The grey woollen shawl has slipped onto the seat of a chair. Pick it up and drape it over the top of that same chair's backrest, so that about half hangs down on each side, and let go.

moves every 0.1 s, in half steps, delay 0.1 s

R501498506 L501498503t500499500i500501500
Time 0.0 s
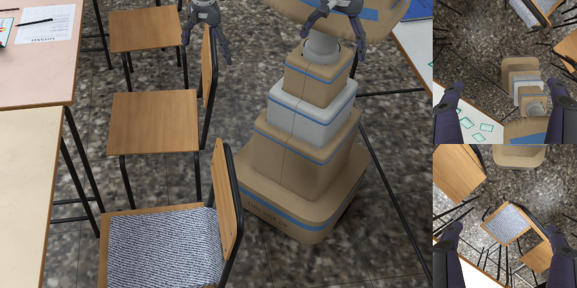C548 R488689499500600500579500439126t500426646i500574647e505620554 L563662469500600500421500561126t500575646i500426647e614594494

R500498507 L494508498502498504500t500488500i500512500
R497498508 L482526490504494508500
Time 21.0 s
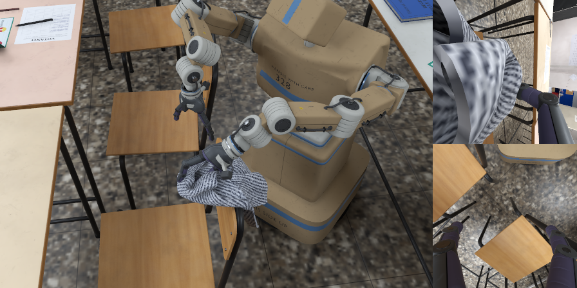C548 R476774510500600500579500439126t500426646i500574647e476701564 L474749437421556477443418495001t500513645i500495643e580721470

hold
hold
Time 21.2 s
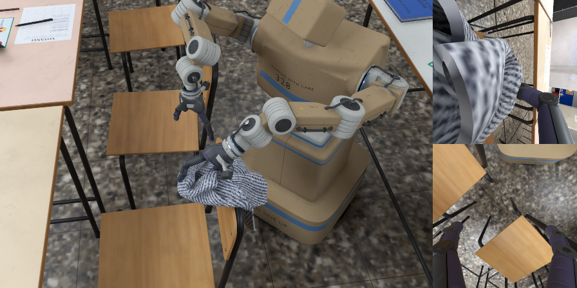C548 R476774510500600500579500439126t500426646i500574647e476701564 L474749437421556477443418495001t500513645i500495643e581721470

hold
hold
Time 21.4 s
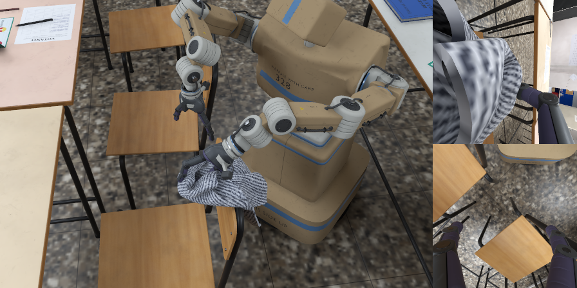C548 R476774510500600500579500439126t500426646i500574647e476701564 L474749437421556477443418496001t500513645i500495643e581721470

hold
hold
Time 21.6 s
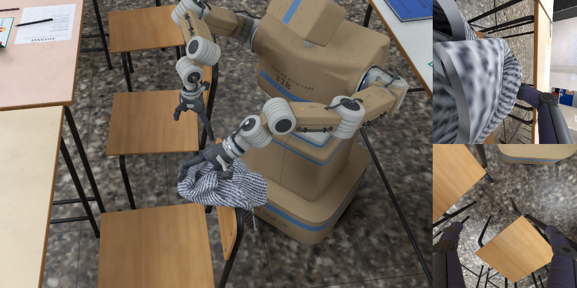C548 R476774510500600500579500439126t500426646i500574647e476701564 L474749437421556477443418495001t500513645i500495643e581721470

hold
hold
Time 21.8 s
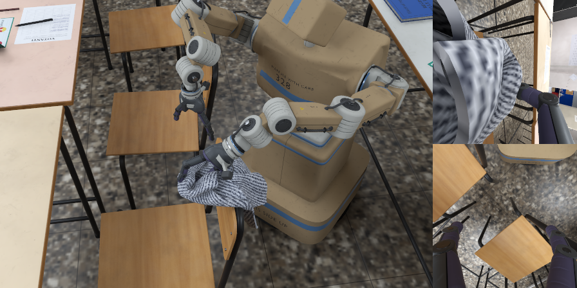C548 R476774510500600500579500439126t500426646i500574647e476701564 L474749437421556477443418495001t500513645i500495643e581721470

hold
hold
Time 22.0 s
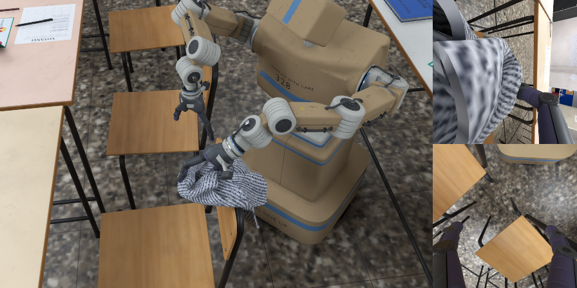C548 R476774510500600500579500439126t500426646i500574647e476701564 L474749437421556477443418495001t500513645i500495643e581721470

hold
hold
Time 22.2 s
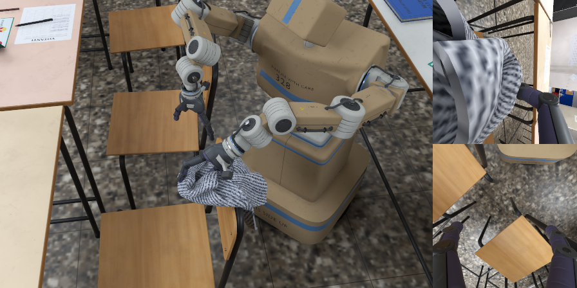C548 R476774510500600500579500439126t500426646i500574647e476701564 L474749437421556477443418495001t500513645i500495643e581721470

hold
hold
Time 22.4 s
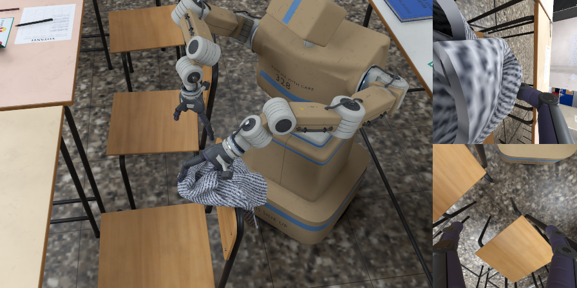C548 R476774510500600500579500439126t500426646i500574647e476701564 L474749437421556477443418495001t500513645i500495643e581721470

hold
hold
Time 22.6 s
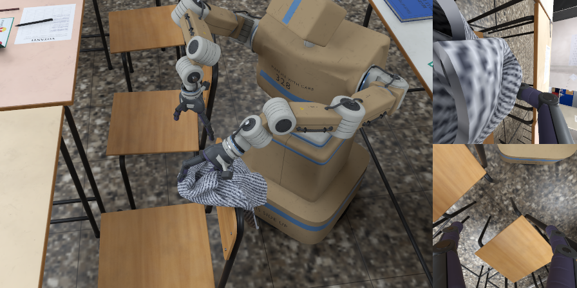C548 R476774510500600500579500439126t500426646i500574647e476701564 L474749437421556477443418495001t500513645i500495643e581721470

hold
hold
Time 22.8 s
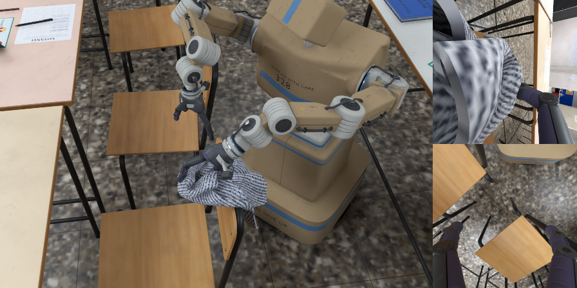C548 R476774510500600500579500439126t500426646i500574647e476701564 L474749437421556477443418495001t500513645i500495643e581721470

hold
hold
